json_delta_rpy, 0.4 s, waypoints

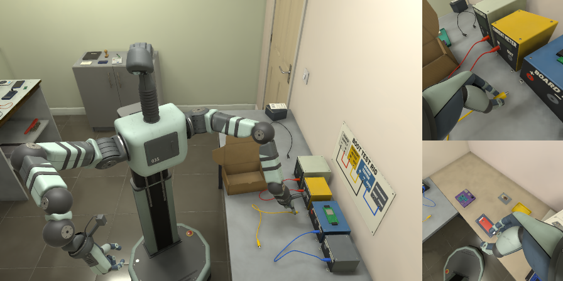R 484 -299 384, -37 65 -67, 81 -14 -57, 13, tips 12 22 104, 12 59 105, 5 36 62, -8 34 56. L 470 474 56, 47 24 -85, 81 -50 31, 3, tips 13 -27 105, 13 -48 106, 6 -38 55, -8 -35 49. Base. Camera 1024 -326 1150, -68 42 -60, 53 84 -1

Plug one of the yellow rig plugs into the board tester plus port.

{"right": {"position": {"x": -0.5, "y": 0.2, "z": 0.3}, "grip": 0.16, "thumb": {"thumb_x": 0.1, "thumb_y": -0.2, "thumb_z": 0.0}, "index": {"index_x": -0.2, "index_y": -0.4, "index_z": 0.0}, "middle": {"middle_x": -0.1, "middle_y": 0.2, "middle_z": 0.3}, "ring": {"ring_x": 0.0, "ring_y": 0.0, "ring_z": 0.1}}, "left": {"position": {"x": 2.2, "y": 5.0, "z": -4.9}, "rotation": {"roll": 0.1, "pitch": 0.0, "yaw": 0.6}, "grip": 0.00, "thumb": {"thumb_x": 0.9, "thumb_y": -8.0, "thumb_z": -2.0}, "index": {"index_x": 1.1, "index_y": 7.9, "index_z": -2.7}, "middle": {"middle_x": 0.0, "middle_y": 0.0, "middle_z": -0.2}, "ring": {"ring_x": 0.0, "ring_y": 0.0, "ring_z": 0.5}}}
